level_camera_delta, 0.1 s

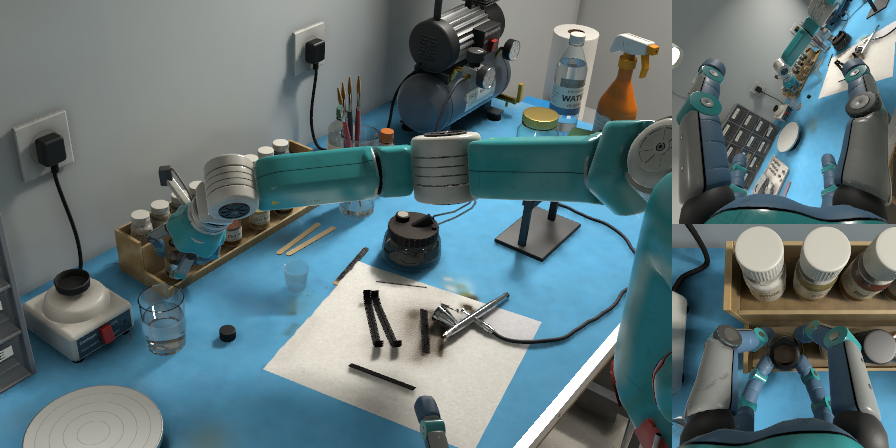R -224 742 1046, -46 80 39, 89 42 19, 30, tips 0 -21 122, 22 0 122, 0 22 122, -22 0 122. L 65 494 408, -21 7 97, 97 10 21, 126, tips 0 73 123, 73 0 123, 0 -73 123, -73 0 123. Camera 787, 1 55 84, 100 -2 0

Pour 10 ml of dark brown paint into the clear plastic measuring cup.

R500500500500500500485t500512494i479500490m500478489r522500489
